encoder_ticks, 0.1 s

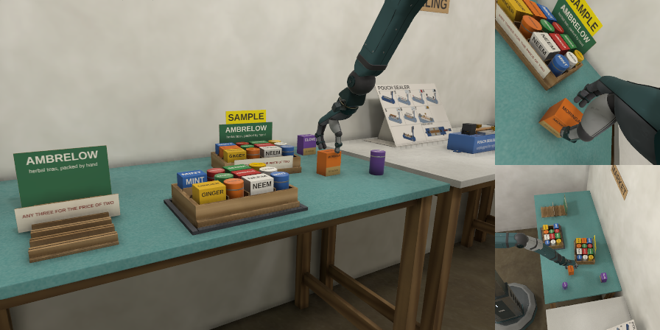R joints 100 88 58 -3 -6, -41 -673 90, -6 1 -100, -8 -100 0, 56, tips 15 12 124, 21 82 125, 4 82 125. Torso joints 917. Base. Camera 809 118 322, -54 -80 -25, -83 56 0
3180,3053,2706,2011,1980,56,15,12,124,21,82,125,4,82,125,917,0,0,2048

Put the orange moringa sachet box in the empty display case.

3180,3077,2681,2012,1980,57,15,11,124,21,83,125,4,83,125,917,0,0,2048
